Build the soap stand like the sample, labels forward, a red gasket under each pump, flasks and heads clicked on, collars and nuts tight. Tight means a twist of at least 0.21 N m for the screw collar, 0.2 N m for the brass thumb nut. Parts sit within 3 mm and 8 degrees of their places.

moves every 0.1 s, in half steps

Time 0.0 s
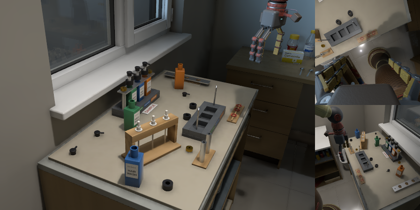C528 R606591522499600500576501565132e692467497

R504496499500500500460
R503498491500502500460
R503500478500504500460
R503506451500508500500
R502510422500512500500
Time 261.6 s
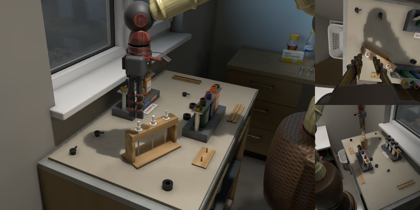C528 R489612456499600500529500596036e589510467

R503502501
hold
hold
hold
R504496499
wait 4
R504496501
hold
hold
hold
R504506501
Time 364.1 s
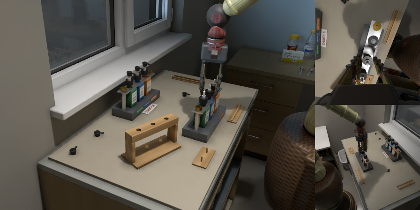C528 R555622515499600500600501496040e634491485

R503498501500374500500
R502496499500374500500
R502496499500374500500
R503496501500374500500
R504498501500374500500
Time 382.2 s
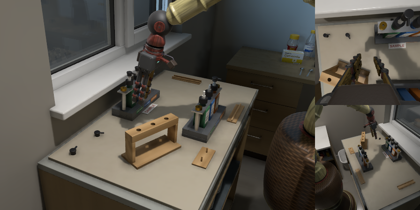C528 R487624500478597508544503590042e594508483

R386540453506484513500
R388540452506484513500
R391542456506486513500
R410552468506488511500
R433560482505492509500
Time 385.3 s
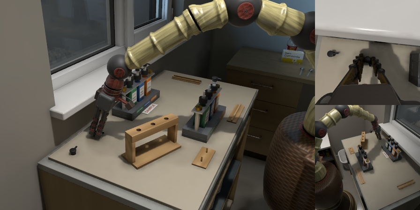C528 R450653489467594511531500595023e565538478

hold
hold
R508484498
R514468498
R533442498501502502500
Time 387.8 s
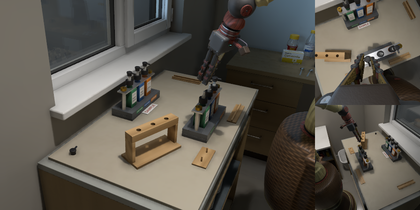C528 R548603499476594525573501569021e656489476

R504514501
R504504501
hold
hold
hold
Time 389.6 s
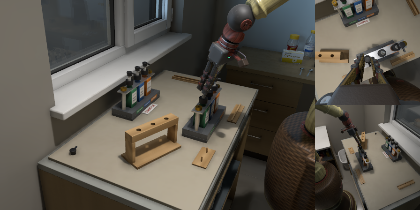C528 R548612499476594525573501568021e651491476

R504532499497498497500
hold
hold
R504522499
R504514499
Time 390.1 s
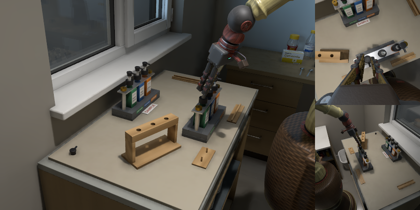C528 R548613500475594525573501569020e651491476

R504508499
R504504499499500496511
hold
R504504499
hold
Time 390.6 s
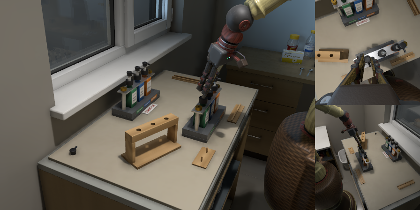C528 R548613500477594525573500569022e651491476

hold
R503498501498500501500
R504494501
hold
hold
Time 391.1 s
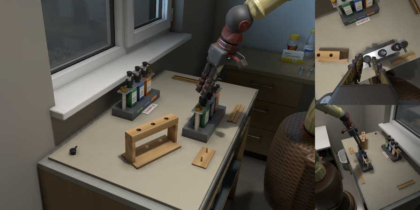C528 R548613500477594524573500569032e651491476

hold
hold
R502482499
R502464499
R500434500500498500500
R497418497502492499510
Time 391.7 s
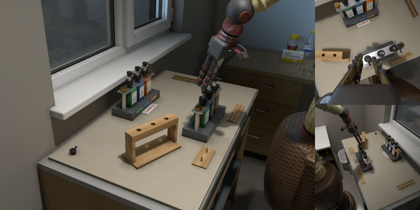C528 R548604499477594524572500570032e654490476

R475434489506474494500
R451472480511454488500
R424510472514432485500
R407532465517414482500
R401540461519404481500
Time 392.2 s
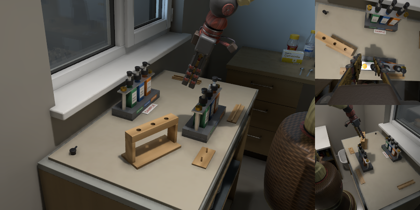C528 R530603493476595522525484596042e643490476

R398540459522402482500
R398538458522400484500
R398540458522400484500
R398540458522400484500
R397542460523400486500
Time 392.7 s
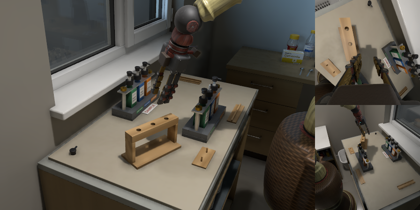C528 R503614483474595519441469574042e616496474

R397540460523400488500
R396540458523400488500
R396540458523400488500
R396540458524398490500
R397540460526398489500
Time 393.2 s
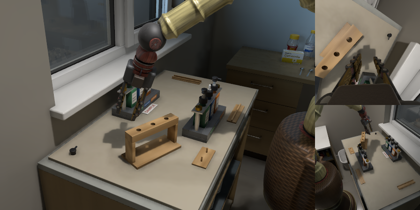C528 R478624474472595515404471503042e591509470

R397540460527400491500
R397540460527400493500
R397540460525400494500
R399538461525404494500
R406536463526410496500
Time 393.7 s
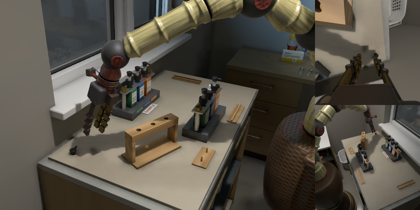C528 R449636463469594511443491418042e570529466

R423534470520426498500
R443532479515446499500
R463530491509470501500
R482526497503488503500
R494514502
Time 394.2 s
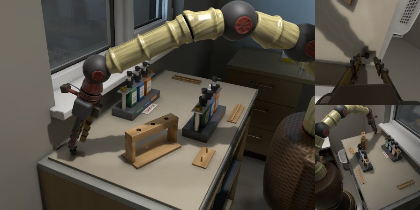C528 R437645459467594509474500404042e559545464

R499506503
hold
R503500501500500500500
hold
hold
hold
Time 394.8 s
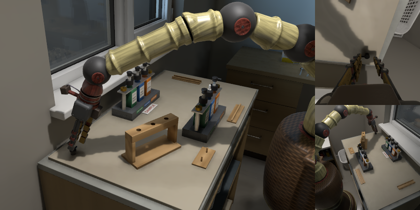C528 R436646460467594509473500404042e559546464

R504496499
hold
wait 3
R499504503
R496516506
R492530507
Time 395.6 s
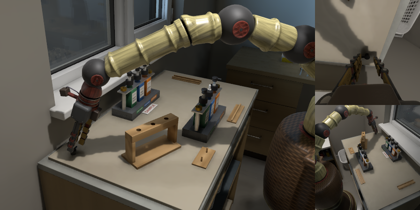C528 R435648460467594509473500404042e558548464

R490532508500500500470
R493524504
R498512501
hold
hold
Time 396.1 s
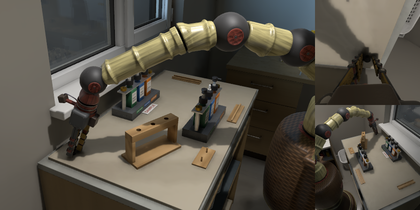C528 R433654461467594509473500404029e555553464

hold
R503496501
hold
hold
hold
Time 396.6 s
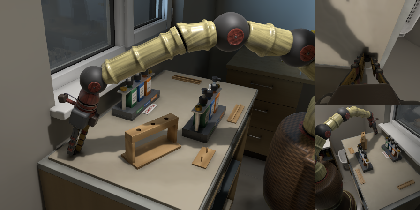C528 R433654461467594509473500404021e555553464

R508482499
R516466499
R534442501498506501500
R556428509497514497500
R581426524494528496500
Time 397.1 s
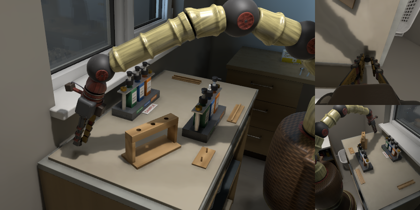C528 R441642462468594510467498405020e561542465

R602438541493540492500
R612448548492548490500
R613448551494550489500
R613448551495552491500
R615448551497552490500
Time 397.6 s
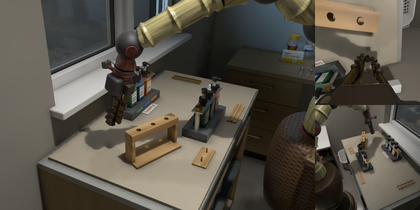C528 R469630474478596515431495427020e578520469

R615448551497552490500
R615448551499552492500
R615446551500552494500
R617448550502552493500
R615448551502552493500
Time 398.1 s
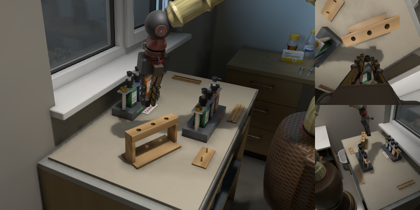C528 R498617486491597520407498464020e597505474

R613448551504552492500
R613446551504552494500
R615448551507552496500
R615446551508552498500
R615448551510552497500
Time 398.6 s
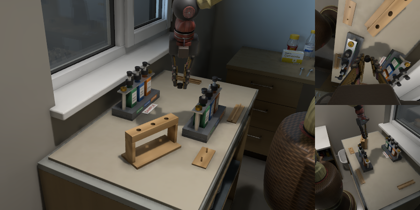C528 R527605499503597525400500508020e617494477

R613448551510550497500
R610452548510548497500
R595468540510542497500
R576492532510534497500
R547524521508522498500
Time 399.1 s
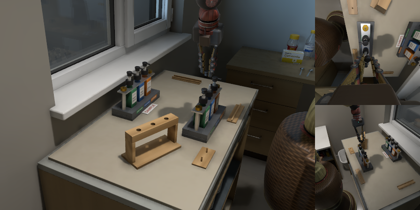C528 R550599509514595529410500543020e634489478

R522542510
R508538504502504499500
R504520501
hold
hold
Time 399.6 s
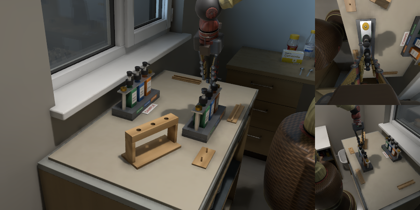C528 R551606510515594530411500545020e632490479

hold
hold
hold
hold
hold
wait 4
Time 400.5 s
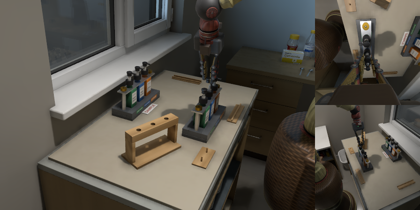C528 R551605510515594530411500545020e632490478

R507504508494500502500
R512508517489500504500
R518512524485500505500
R518514524485500507500
R513518515489500506500
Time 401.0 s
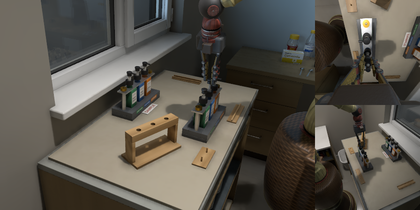C528 R554608514512597521411501545020e635490480

R506520506
R502522499
R503528497
R504534499
R504538499
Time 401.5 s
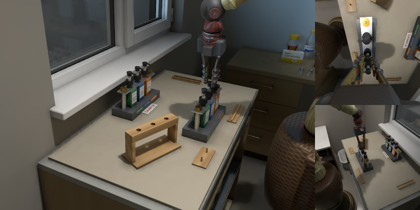C528 R554612514510597520411500545020e633490481

R504536501
hold
hold
hold
R504518499
R504510499
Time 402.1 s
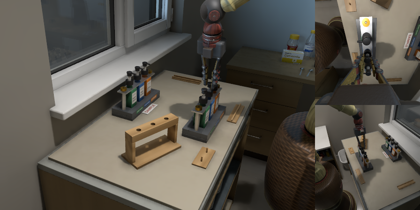C528 R554613514511597520411500546020e632491481

R502502499
R502494499
hold
hold
R504496499501500502512
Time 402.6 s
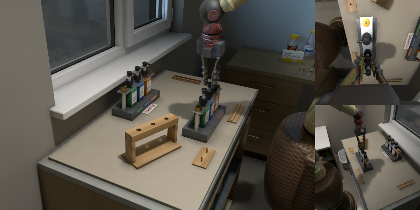C528 R554613514511597519411501545020e633491481

hold
hold
R502498499
hold
R504498499
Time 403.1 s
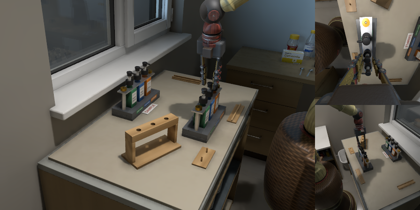C528 R554613514511597520411501545032e633491481

hold
hold
R504492501494500502500
R504486501489500506500
R507476502480500511500
R509472501473500515500
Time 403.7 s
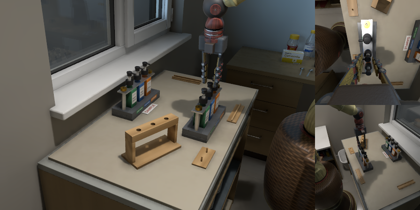C528 R554611514507599513411501545032e636490482

R508474504475500514500
R505480503484500509500
R500488500493500504500
hold
hold
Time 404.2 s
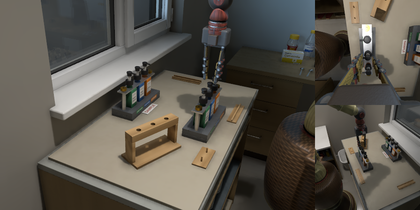C528 R555607515500600500411500545032e641489482

R504498501500500500477
hold
hold
hold
hold
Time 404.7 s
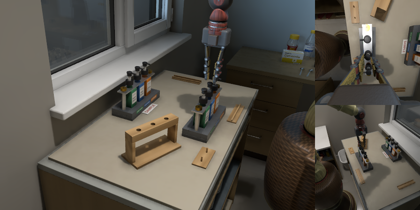C528 R555607515500600500411500545018e641489482

hold
hold
R504496499
R504498499
R504504499
R502510499
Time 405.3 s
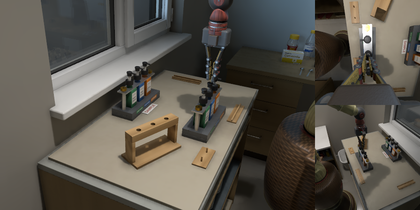C528 R555608515500600500411500545009e641489482

R502514499
R502516499
R504518501
R504522501
R504528499
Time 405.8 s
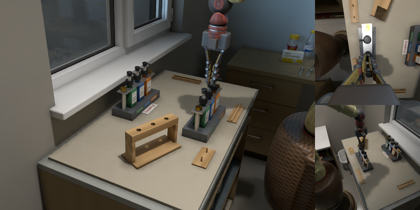C528 R555610515499600500411499545009e639489483

R504532499
R504534501
hold
hold
R504520501
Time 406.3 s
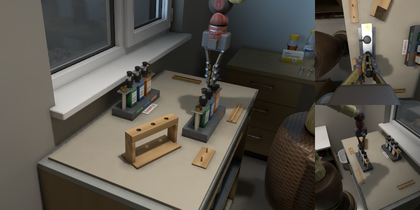C528 R555610515499600500411499545009e639489483

R504502501
R504464501
R508422499500500500540
R517382494501500502540
R526372489500500500540
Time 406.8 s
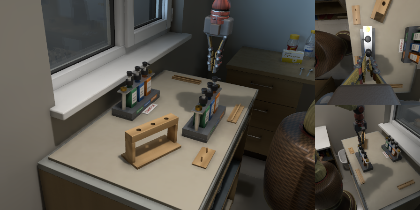C528 R556594515499600500411499545009e646487480

R525378488500500500540
R522394491500500500540
R518424492499500498540
R513452496499500498540
R508476498499500498540
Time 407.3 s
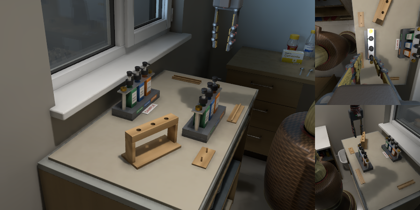C528 R561574512499600500411499545045e656485476

R504490499500500500540
R504498499500500500540
R504498499500500500540
R504496501500500500533
hold
